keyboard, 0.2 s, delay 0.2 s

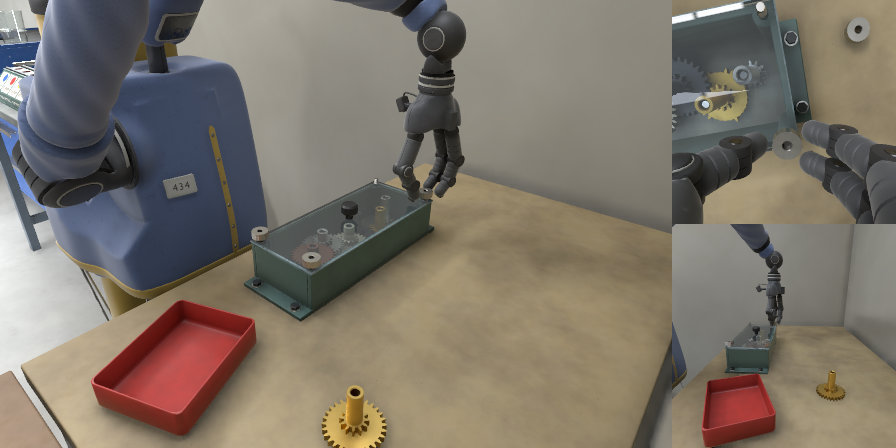R 169 357 796, 0 100 0, 83 0 56, 29, tips 0 -26 177, 15 25 178, -15 26 178. Base. Camera 1283, 0 48 88, 100 0 0

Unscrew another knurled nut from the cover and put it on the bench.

> a1 f1 w1 e4 x25 index 0 -4 0 middle 0 0 -1
